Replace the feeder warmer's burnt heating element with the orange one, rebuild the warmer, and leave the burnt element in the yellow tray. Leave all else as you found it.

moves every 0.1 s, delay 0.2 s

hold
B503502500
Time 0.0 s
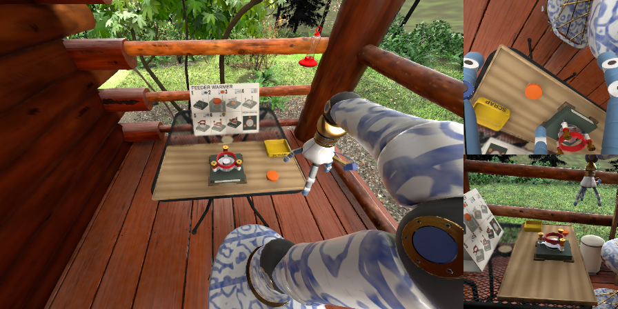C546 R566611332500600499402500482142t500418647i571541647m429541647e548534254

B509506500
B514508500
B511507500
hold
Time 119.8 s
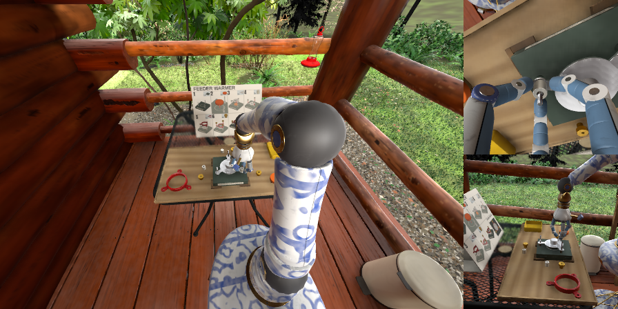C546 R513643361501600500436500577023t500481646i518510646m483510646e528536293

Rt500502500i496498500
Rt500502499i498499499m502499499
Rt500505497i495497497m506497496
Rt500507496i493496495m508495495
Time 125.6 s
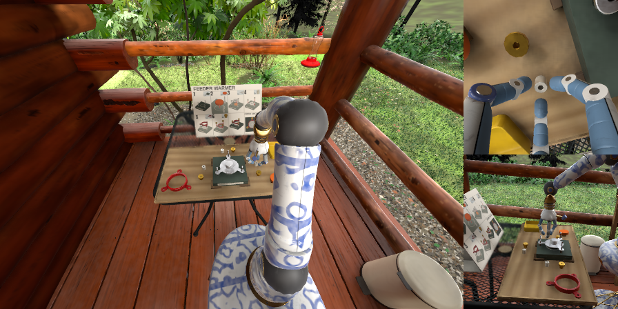C546 R532649379500600500437500578029t500477646i519511646m480512646e533544310

R462472488500520500500
R454482486500521500500
R452490485500521501500
R452497486499519501500
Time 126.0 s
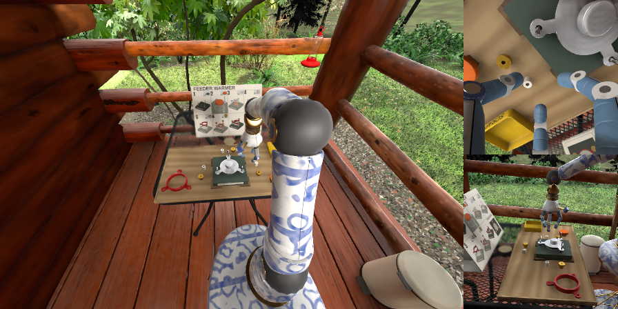C546 R520635375501600501460500592049t500467646i528516646m472516646e529540301

R457502487499517501500
R470507491500513501500
R483509495500509501500
R493506498
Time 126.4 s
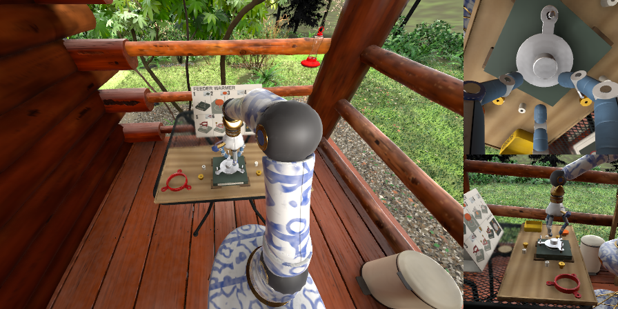C546 R501634369501600500487500599050t500467646i529517646m472516646e523539297

hold
hold
hold
R500507500
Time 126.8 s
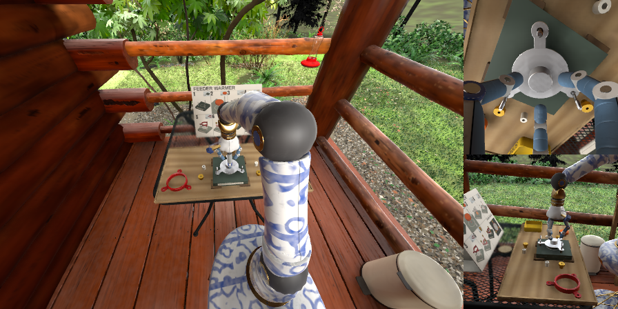C546 R498637368501600500492500600050t500467646i529517646m471516646e521539298

R500513499
R500514499
R500512500t500502500i498499500m502499500
R500508500t500507500i493496500m507497500
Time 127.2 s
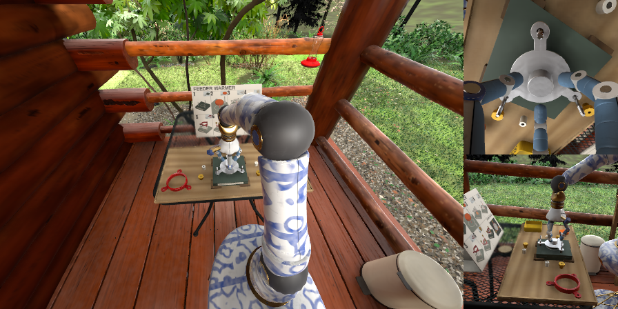C546 R498640368500600500492500600050t500467646i529517646m471516646e521539299

R500503500t500511500i490494500m510495500
Rt500511500i490494500m510495500
R500500500t500502500i497498499m503498499
Rt500505498i492495497m507495497
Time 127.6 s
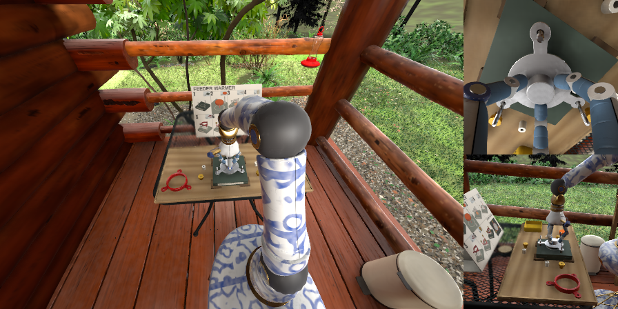C546 R498643368500600500492500600035t500475646i522513647m478513646e520540300

Rt500510495i486492493m513492493
R500498500t500512495i484491492m516491492
R500490500
R500482500
R500476500i486492493m515492493
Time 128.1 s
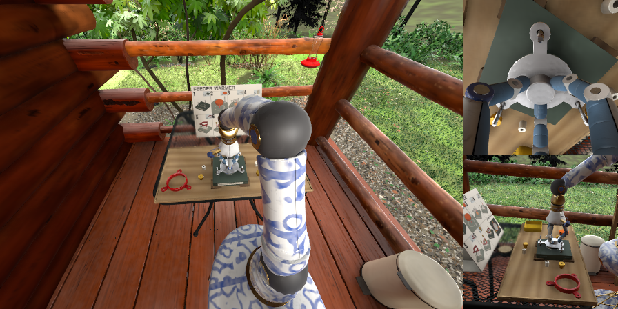C546 R498641368500600500492500600030t500477646i519511646m480511646e521540300

R500473500
R499471500
R495474501
R482482507
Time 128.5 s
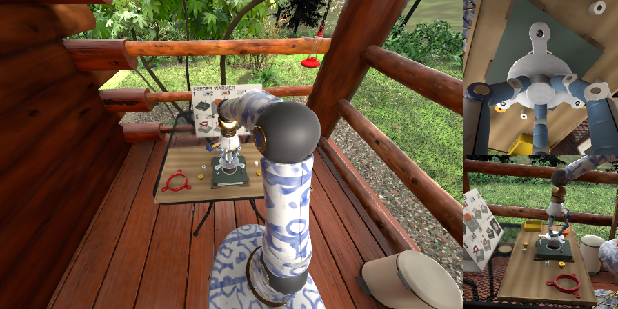C546 R497632368500600500492500600030t500476646i520511646m480511646e522538297

R468491513
R458499517
R453502519
R450505519
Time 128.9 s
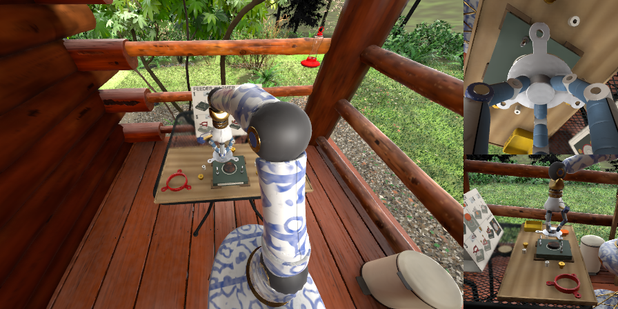C546 R485626373501600500492500600030t500476646i520511646m480511646e517541301

R450508519
R452512519
R453515519
R455522518
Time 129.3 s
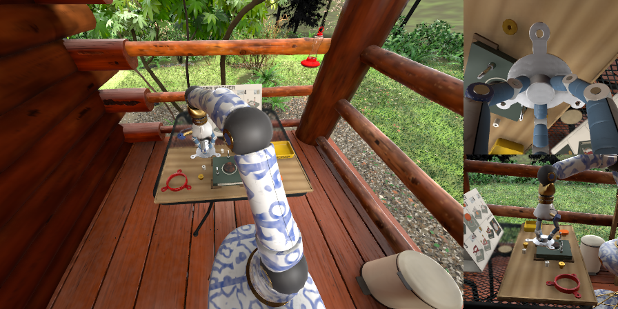C546 R464629381501600500492500600030t500476646i520511646m480511646e506551313

R459529517
R468537514
R478540510
R487536505
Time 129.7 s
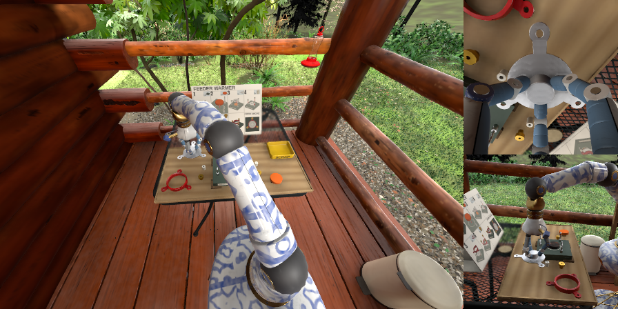C546 R449639387501600500492501600030t500477646i520511646m480511646e496563320

R495527502
R500517501
R501509501
R501504500
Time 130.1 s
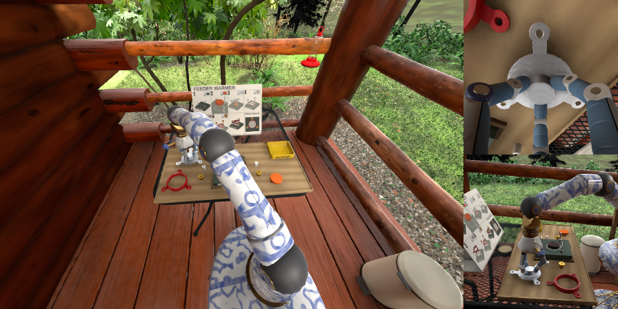C546 R444653389501600500492500600030t500476646i520511646m480511646e491573325

hold
R500500500
hold
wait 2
R500501500
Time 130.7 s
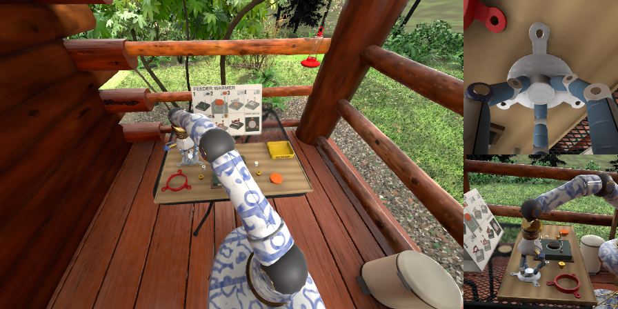C546 R444654389501600500492500600032t500476646i520511646m479512646e491573325

hold
hold
R500499500
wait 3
R500500500t500507497i491496496m509494496
Rt500501500i498499500m502499500
Rt500499500i501500500m499500500
Rt500498500i501501500m499501500
Rt500498500i502501500m498501500
Rt500498500i502501500m498501500
Rt500496500i505503500m496503500
Rt500496500
Rm497502500
hold
R500496500t500496500i504503500m496502500
